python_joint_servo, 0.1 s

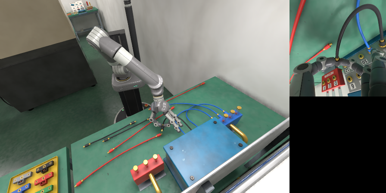R joints 20 32 58 118 -89 48 14, 603 216 94, 49 -1 -87, 42 88 23, 10, tips 0 -19 158, 30 105 172, 0 14 160, -30 101 174. Torso joints 682. Base. Camera 1047 119 811, -72 3 -70, 16 98 -12
arm.servo_j([0.353, 0.561, 1.018, 2.059, -1.547, 0.840, 0.240])
arm.gripper.move(0.010)
arm.move_thumb(0.000, -0.019, 0.158)
arm.move_index(0.030, 0.105, 0.172)
arm.move_middle(0.000, 0.014, 0.160)
arm.move_ring(-0.030, 0.101, 0.174)
torso.move(0.682)
base.move(0.000, 0.000, 0.000)

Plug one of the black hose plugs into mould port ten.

arm.servo_j([0.457, 0.621, 1.079, 2.065, -1.556, 0.663, 0.107])
arm.gripper.move(0.000)
arm.move_thumb(0.000, -0.003, 0.148)
arm.move_index(0.030, 0.104, 0.172)
arm.move_middle(0.000, -0.012, 0.142)
arm.move_ring(-0.030, 0.099, 0.174)
